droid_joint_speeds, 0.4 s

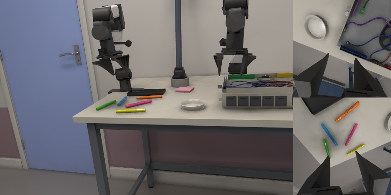R joints 11 10 86 80 84 26, 343 -209 155, 5 12 -99, 26 96 13, 75. L joints 5 21 75 77 86 13, 406 249 137, 10 -8 -99, -13 99 -9, 75. Camera 1396 209 332, -93 -27 -26, -25 96 -10

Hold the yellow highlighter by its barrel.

[-0.07, 0.17, 0.02, -0.20, -0.24, 0.58, 0.00, 0.24, -0.04, -0.10, -0.05, -0.16, 0.77, 0.00]
